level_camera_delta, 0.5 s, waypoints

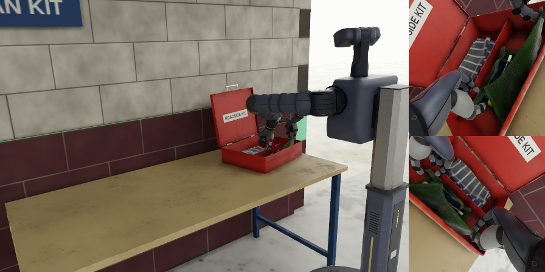R 533 559 2004, 16 98 -9, -80 19 57, 0, tips 17 40 123, 17 56 124, 7 45 63, -10 43 56, -22 42 51. L 352 588 1892, -4 98 -17, 32 -15 -94, 17, tips 15 -24 124, 15 -69 125, 7 -44 75, -10 -40 66, -22 -39 60. Base. Camera 697, -1 25 97, 100 4 0

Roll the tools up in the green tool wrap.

R504496493503474512500t500513495i501488495m500500500r500500500l500500500 L527482530493527491499t500500500i500500500m500500500r500500500l500500500 B500500500
